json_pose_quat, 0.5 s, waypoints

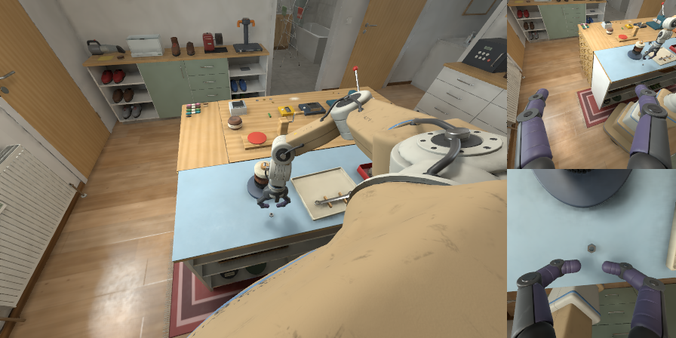R 294 -352 920, 3 -1 -100, -62 -78 -1, 28, tips 0 -22 130, 0 22 131. L 297 491 1345, 55 -66 -51, -73 -67 8, 126, tips 0 75 146, 0 -74 147. Base. Head -42 48. Camera 57 -26 1583, 50 -46 -74, -67 -74 1
{"right": {"position": [0.294, -0.352, 0.920], "rotation": [0.001, 0.944, -0.328, 0.015], "gripper": 0.028, "thumb": [0.000, -0.022, 0.130], "index": [0.000, 0.022, 0.131]}, "left": {"position": [0.297, 0.491, 1.345], "rotation": [0.232, 0.803, -0.330, 0.439], "gripper": 0.126, "thumb": [0.000, 0.075, 0.146], "index": [0.000, -0.074, 0.147]}, "base": [0.000, 0.000, 0.000], "head": [-0.732, 0.846]}

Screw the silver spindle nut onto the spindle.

{"right": {"position": [0.292, -0.352, 0.848], "rotation": [0.002, 0.943, -0.332, -0.001], "index": [0.000, 0.022, 0.130]}, "left": {"rotation": [0.233, 0.803, -0.330, 0.439]}}
